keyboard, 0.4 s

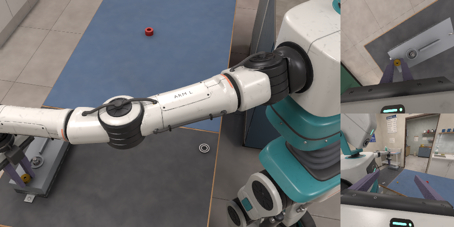R 482 455 915, -93 19 -31, -28 16 95, 128. L -391 805 442, 0 100 0, 53 0 85, 23. Base. Camera 883, 0 77 64, 100 0 0

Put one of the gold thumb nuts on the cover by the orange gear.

L> e47 x22
